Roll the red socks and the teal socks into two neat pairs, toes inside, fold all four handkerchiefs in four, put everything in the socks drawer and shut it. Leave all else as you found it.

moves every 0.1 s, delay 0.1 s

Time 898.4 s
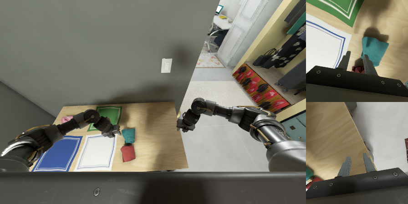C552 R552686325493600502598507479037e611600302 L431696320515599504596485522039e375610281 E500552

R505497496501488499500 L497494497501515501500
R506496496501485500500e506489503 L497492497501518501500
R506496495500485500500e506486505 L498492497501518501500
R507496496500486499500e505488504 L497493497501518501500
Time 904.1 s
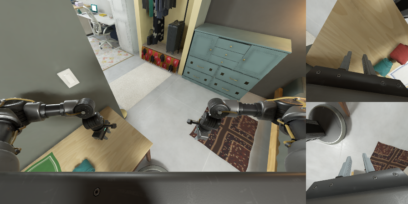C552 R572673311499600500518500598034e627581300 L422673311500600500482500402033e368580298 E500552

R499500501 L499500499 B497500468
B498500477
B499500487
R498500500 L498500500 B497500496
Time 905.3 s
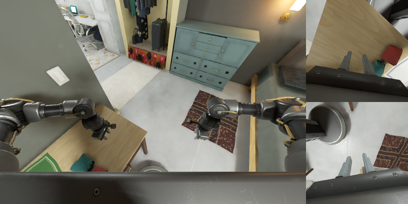C552 R572673311499600500518500598034e627581297 L422673311500600500482500402033e368580294 E500552

B438500501
B442500500
B448500500
B457500500
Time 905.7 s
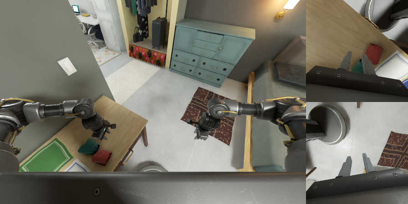C552 R572673311499600500518500598034e627581299 L422673312500600500482500402033e368580296 E500552

B468500501
B480500500
B491500501
B498500504
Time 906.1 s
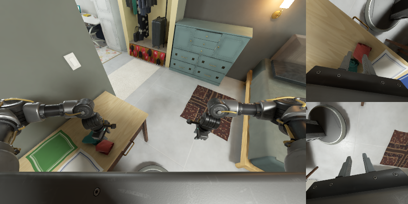C552 R572673311499600500518500598034e627581301 L422673312500600501482501402033e368580298 E500552

B500500512
B500500521
B499500529
R498499499 B499500537
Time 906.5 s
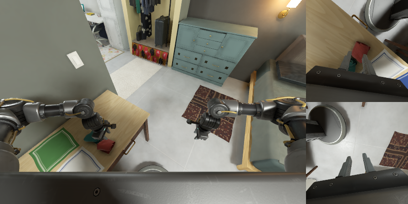C552 R572673310499600500518501598034e626581301 L422673311500600500482500402033e366580295 E500552

L499500498 B498500545
R499500501500499500500 B498500551
L499500500 B497500558
B497500564
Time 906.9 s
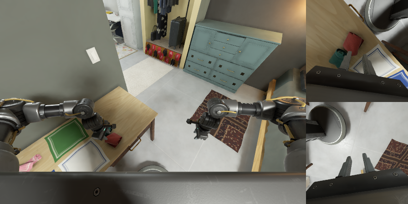C552 R572673311499600500517500599034e625581303 L422673311500600500482500402033e366580294 E500552

B497500569
B497500573
B497500576
B496500579
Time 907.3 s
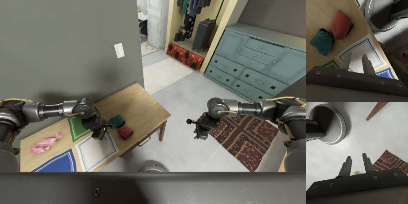C552 R572673311499600500517500599034e625581304 L422673311500600500482500402033e365580293 E500552

R500500500 B496500581
L500500499500499500500 B496500580
B497500581
B497500580
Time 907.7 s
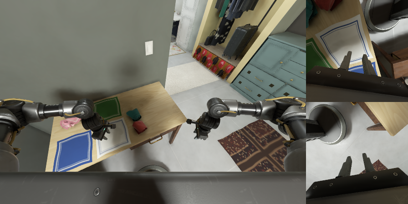C552 R571673311499600500517500599034e624581304 L422673311500600500483500401033e365580293 E500552

B496500579
B496500575
B497500571
B497500567
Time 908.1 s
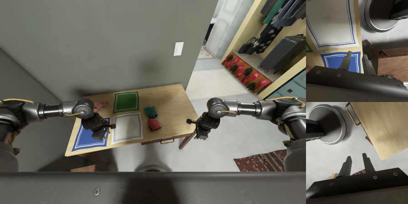C552 R571673311499600500517500599034e627581300 L422673311500600500483500401033e368580297 E500552

B497500562
B497500556
B498500550
R501500499 B498500541
